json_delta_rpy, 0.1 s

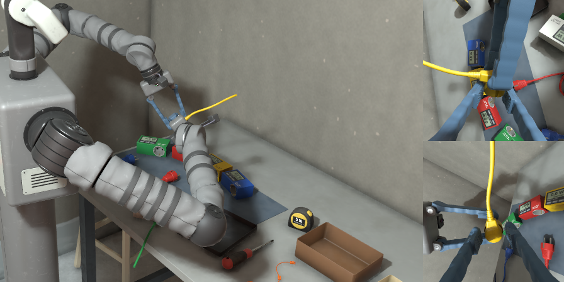R 508 107 232, 31 91 -28, 50 -41 -76, 43. L 518 148 224, 37 -31 -88, -88 18 -44, 35. Camera -301 -1463 1089, 45 77 -46, 88 -48 6

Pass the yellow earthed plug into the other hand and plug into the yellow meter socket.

{"left": {"grip": 0.20}}
